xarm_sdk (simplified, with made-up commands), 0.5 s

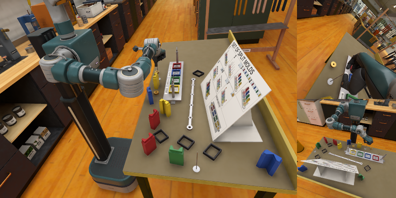R 398 265 964, 0 14 -99, -1 99 14, 7, tips 18 31 106, 18 63 108, 6 44 74, -10 41 66, -21 39 60. Base. Camera 640 -692 1481, -27 73 -62, 96 23 -14
arm.set_servo_cartesian([397.9, 264.6, 963.6, 172.0, 0.3, -179.6])
arm.set_gripper_position(60)
arm.move_thumb(17.9, 31.5, 106.0)
arm.move_index(18.1, 62.8, 108.2)
arm.move_middle(5.9, 43.7, 73.8)
arm.move_ring(-10.1, 40.6, 66.4)
arm.move_little(-21.1, 39.3, 59.8)
base.move(0.0, 0.0, 0.0)

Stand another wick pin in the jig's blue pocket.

arm.set_servo_cartesian([398.0, 264.1, 938.4, 172.0, 0.3, -179.6])
arm.set_gripper_position(62)
arm.move_thumb(17.9, 31.4, 106.0)
arm.move_middle(5.8, 43.7, 73.9)
arm.move_ring(-10.2, 40.6, 66.3)
arm.move_little(-20.8, 39.3, 59.9)
